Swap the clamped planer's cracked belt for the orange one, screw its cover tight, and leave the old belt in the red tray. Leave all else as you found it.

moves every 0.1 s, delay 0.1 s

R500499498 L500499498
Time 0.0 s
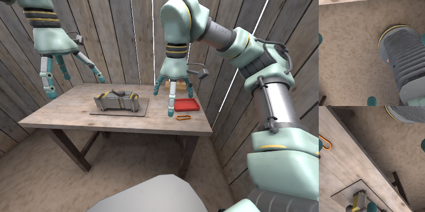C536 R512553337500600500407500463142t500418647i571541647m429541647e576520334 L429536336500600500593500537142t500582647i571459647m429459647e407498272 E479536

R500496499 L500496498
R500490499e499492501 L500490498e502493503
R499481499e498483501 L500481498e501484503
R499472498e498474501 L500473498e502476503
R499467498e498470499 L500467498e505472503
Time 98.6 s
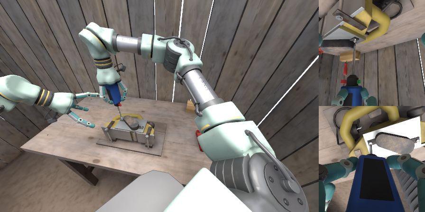C539 R448571356502600499553498415041t500472646i527516646m478514646e517522349 L420582349556571544419536546142t500582647i571459646m429459646e382556254 E462538

R500510498
R500511498
R501513498
hold
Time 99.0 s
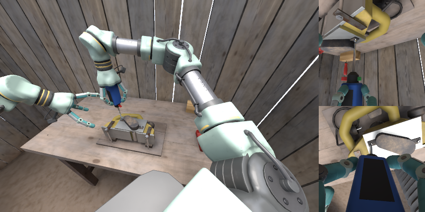C539 R447572356502600500553499415041t500472646i527516646m478514646e516523349 L420582349556571544419536546142t500582647i571459646m429459646e382556254 E462538

R501511500i462478475m533480476
hold
hold
R501510500
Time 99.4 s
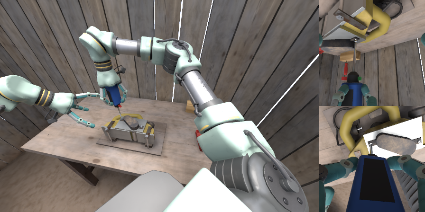C539 R447573356502600500553499415040t500472646i526517646m478514645e516523350 L419582349556571544419536546142t500582647i571459646m429459646e382556255 E462538

R501509499
hold
hold
hold
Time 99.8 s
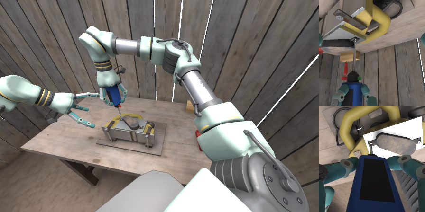C539 R447573356502600500553499415040t500472646i526517646m478514645e515523350 L419582349556571544419536546142t500582647i571459646m429459646e382556255 E462538

R502509499
hold
hold
R501509500
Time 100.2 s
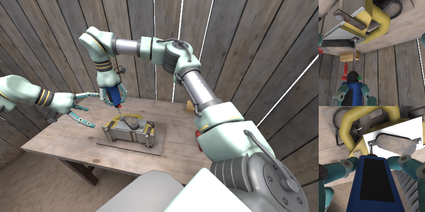C539 R447573356502600500553499415040t500472646i526517646m478514645e516523350 L419582349556571544419536546142t500582647i571459646m429459646e382556255 E462538

hold
R501509499
R501509499
hold
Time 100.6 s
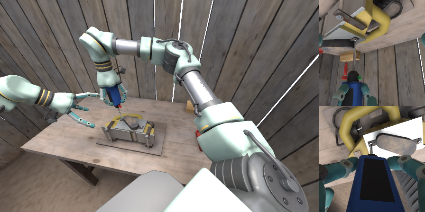C539 R447573356502600500553499415040t500472646i526517646m478514645e515523350 L419582349556571544419536546142t500582647i571459646m429459646e382556255 E462538

hold
R502509499
hold
hold
